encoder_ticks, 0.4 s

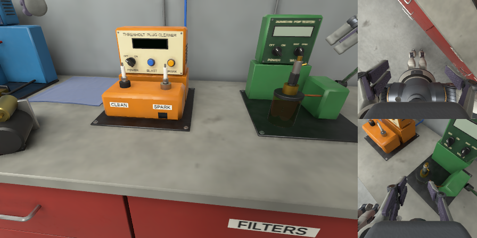R joints 168 22 -105 70 70 -102 -97, 233 -617 268, 61 0 -79, 0 -100 0, 51. L joints 169 2 75 60 -28 -112 62, 281 -5 322, 0 0 -100, 0 -100 0, 120. Torso joints 415. Camera 107 -56 326, 68 -54 -50, -62 -79 0
3957,2299,856,2840,2840,886,946,51,3971,2067,2907,2728,1730,771,2759,120,415

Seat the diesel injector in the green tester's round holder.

done
